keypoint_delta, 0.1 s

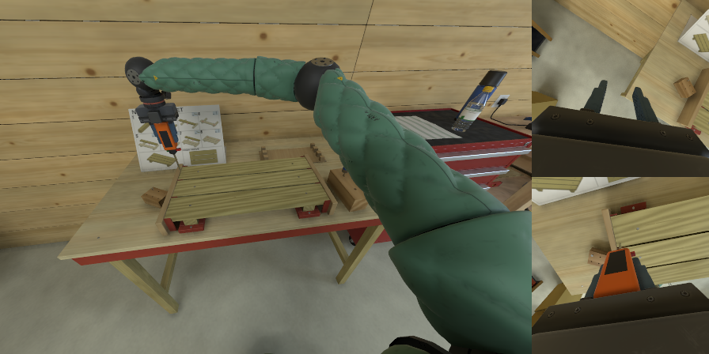R -357 308 591, 1 100 -1, 98 -1 19, 42. L -715 248 247, -26 84 48, 88 0 48, 46. Base. Head -9 39. Camera 551, 0 63 77, 100 -1 0

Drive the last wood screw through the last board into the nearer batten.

R458500476509501502490501499 L499501501 B500500500
